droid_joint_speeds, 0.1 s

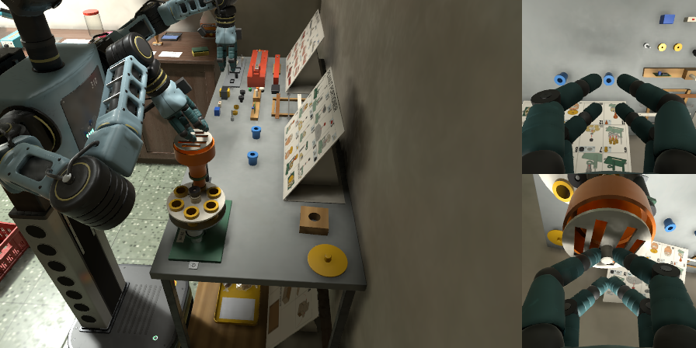R joints 95 35 -65 130 -98 101 163, 395 -48 1175, 47 16 -87, -32 95 0, 8, tips 18 -14 131, 19 10 131, -19 5 131, -19 -6 131. L joints 120 80 -98 105 -79 109 116, 407 400 1145, 0 -1 -100, 1 100 -1, 15, tips 19 16 131, 19 -15 131, -19 -15 131, -19 15 131. Torso joints 739. Base. Camera 588 -749 1631, -5 77 -64, 100 6 0

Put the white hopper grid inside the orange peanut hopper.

[-0.03, -0.02, -0.05, 0.03, -0.06, 0.01, 0.17, 1.00, 0.000, 0.000, 0.000, 0.000, 0.000, 0.000, 0.000, 0.000, 0.000, 0.000, 0.000, 0.000, 0.00, 0.00, 0.00, 0.00, 0.00, 0.00, 0.00, 0.87, 0.000, 0.000, 0.000, 0.000, 0.000, 0.000, 0.000, 0.000, 0.000, 0.000, 0.000, 0.000, 0.000, 0.000, 0.000, 0.00]
